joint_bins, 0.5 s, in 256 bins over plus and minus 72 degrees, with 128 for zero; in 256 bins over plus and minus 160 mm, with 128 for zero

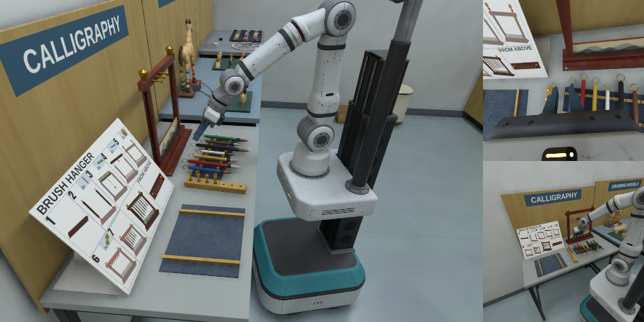R joints -3 -5 131 -4 21 18, 505 21 166, 55 1 -84, -15 -98 -11, 20. Torso joints 328. Base. Camera 507 957 687, -14 -82 -56, -99 16 2

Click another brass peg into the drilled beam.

114 144 118 131 158 142 46 128 128 128 128
